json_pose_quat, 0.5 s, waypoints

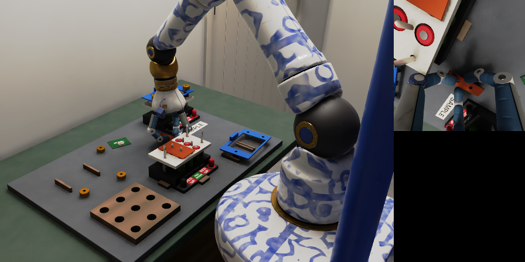R 503 -104 40, -15 0 -99, 99 0 -15, 19, tips 0 -15 131, 17 8 132, -18 8 132. Base. Camera -161 666 630, 53 -70 -48, -79 -61 2
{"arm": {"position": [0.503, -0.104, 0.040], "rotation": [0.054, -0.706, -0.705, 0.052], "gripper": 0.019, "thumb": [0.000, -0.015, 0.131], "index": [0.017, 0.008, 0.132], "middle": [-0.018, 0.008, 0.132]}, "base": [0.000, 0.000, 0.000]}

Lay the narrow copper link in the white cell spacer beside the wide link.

{"arm": {"position": [0.480, -0.093, 0.121], "gripper": 0.004, "index": [0.012, 0.007, 0.130], "middle": [-0.012, 0.007, 0.130]}}
